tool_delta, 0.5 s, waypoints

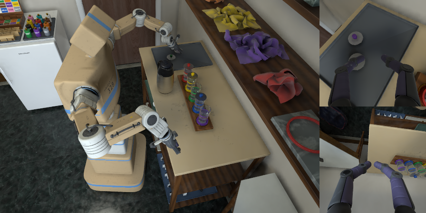R 100 932 525, 42 90 13, -30 0 95, 5, tips 0 -11 146, 0 10 147. L 166 1085 1472, 41 78 47, 75 0 -66, 40, tips 0 29 146, 0 -28 147. Base. Camera 1205, 1 77 64, 100 -2 0

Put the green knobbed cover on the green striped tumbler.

R500500500500500500499i500500500 L478425534513497485501t500501500i500499500 B500500500
